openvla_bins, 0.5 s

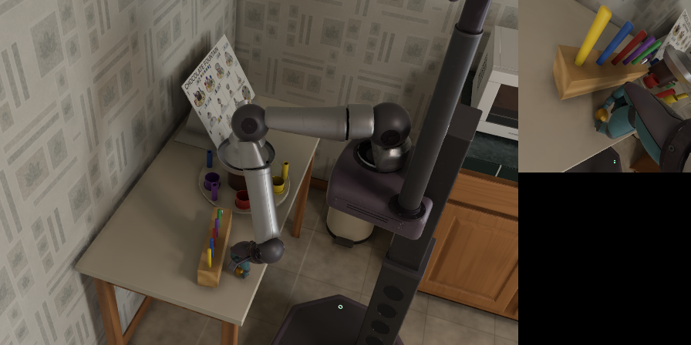R -59 300 1723, -7 74 67, -54 -59 60, 14, tips 15 26 124, 15 66 125, 7 43 74, -10 40 66, -21 39 60. Base. Camera 1398, 7 -74 -67

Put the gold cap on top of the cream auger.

128 128 128 128 128 128 0 129 139 125 130 117 124 128 128 126 128 128 126 128 128 127 128 128 128
